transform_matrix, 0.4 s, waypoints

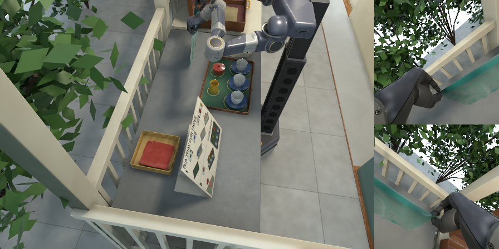R 510 -219 317, 11 0 -99, 99 0 11, 0, tips 15 40 123, 18 51 124, 7 45 63, -10 43 55, -22 42 50. L 513 28 316, 11 1 -99, -99 -1 -11, 0, tips 15 -40 123, 16 -55 124, 7 -45 63, -10 -43 56, -22 -42 51. Base. Camera 309 1349 1270, 10 -56 -82, -98 -17 0
right matrix: 0.002 0.994 0.107 0.510 1.000 -0.002 -0.001 -0.219 -0.001 0.107 -0.994 0.317; gripper: 0.000; thumb: 0.015 0.040 0.123; index: 0.018 0.051 0.124; middle: 0.007 0.045 0.063; ring: -0.010 0.043 0.055; little: -0.022 0.042 0.050
left matrix: 0.012 -0.994 0.108 0.513 -1.000 -0.011 0.011 0.028 -0.010 -0.108 -0.994 0.316; gripper: 0.000; thumb: 0.015 -0.040 0.123; index: 0.016 -0.055 0.124; middle: 0.007 -0.045 0.063; ring: -0.010 -0.043 0.056; little: -0.022 -0.042 0.051
base: 0.000 0.000 0.000

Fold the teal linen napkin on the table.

right matrix: 0.002 0.994 0.106 0.483 1.000 -0.002 0.000 -0.220 0.001 0.106 -0.994 0.308; thumb: 0.016 0.045 0.121; index: 0.018 0.047 0.122; middle: 0.006 0.045 0.063; ring: -0.010 0.043 0.056
left matrix: 0.012 -0.994 0.107 0.486 -1.000 -0.011 0.012 0.028 -0.011 -0.107 -0.994 0.305; thumb: 0.016 -0.046 0.121; index: 0.017 -0.049 0.122
